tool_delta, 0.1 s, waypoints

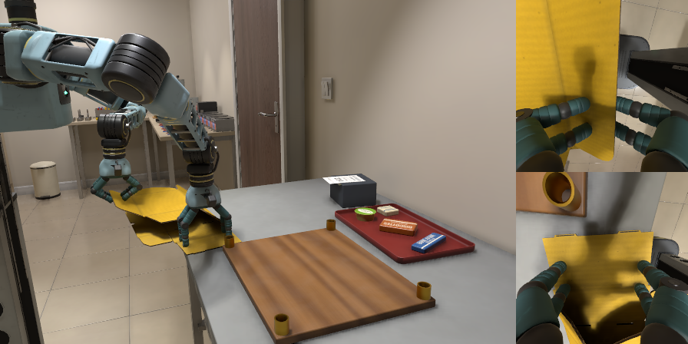R -147 386 924, 0 100 0, -92 0 -40, 96, tips 18 -56 131, 19 56 131, -19 56 131, -19 -56 131. L -417 338 1063, -7 100 -3, -91 -7 -42, 22, tips 19 18 108, 19 -21 106, -19 -20 106, -19 18 109. Base. Camera 401, -1 24 97, 100 4 0

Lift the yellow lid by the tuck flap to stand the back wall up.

R502500510500500501485t501505501i500490502m500491502r500501500 L498506514498500501501t500500499i500499503m500498503r500498498 B500500500
